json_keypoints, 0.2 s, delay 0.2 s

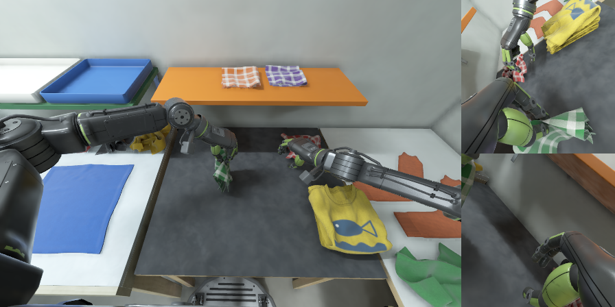R 520 -197 108, 34 17 -93, 82 43 37, 39, tips 15 20 124, 23 74 125, 6 74 125, -9 41 66, -21 39 60. L 470 24 152, 1 -4 -100, -16 99 -4, 0, tips 14 -35 125, 24 -49 125, 6 -51 126, -10 -43 56, -22 -42 51. Base. Camera 102 0 609, 66 1 -75, 2 -100 0
{"right": {"points": [480.0, -216.7, 219.0, 495.9, -209.4, 96.6, 544.7, -183.8, 118.9], "thumb": [15.4, 19.6, 124.2], "index": [23.4, 74.3, 124.9], "middle": [6.4, 73.7, 124.8], "ring": [-9.5, 40.6, 66.2], "little": [-21.2, 39.4, 60.1]}, "left": {"points": [469.3, 28.3, 271.6, 468.6, 33.5, 151.2, 471.9, 13.6, 152.1], "thumb": [14.2, -35.0, 125.5], "index": [23.6, -49.2, 125.4], "middle": [5.9, -51.2, 125.7], "ring": [-10.2, -43.0, 56.0], "little": [-22.0, -42.1, 50.9]}, "base": [0.0, 0.0, 0.000]}

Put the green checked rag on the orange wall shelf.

{"right": {"points": [480.1, -216.9, 218.8, 495.9, -209.7, 96.4, 544.9, -183.9, 118.8], "thumb": [15.4, 19.3, 124.2], "index": [23.3, 74.4, 124.9], "middle": [6.4, 73.9, 124.9], "ring": [-9.5, 40.7, 65.6], "little": [-21.6, 39.4, 59.8]}, "left": {"points": [467.4, 46.0, 323.3, 466.9, 48.8, 202.9, 474.2, 29.7, 204.1], "thumb": [16.9, -61.4, 115.6], "index": [20.0, -37.4, 120.4], "middle": [5.2, -41.3, 120.1], "ring": [-10.3, -43.2, 55.9], "little": [-21.6, -42.1, 50.9]}}
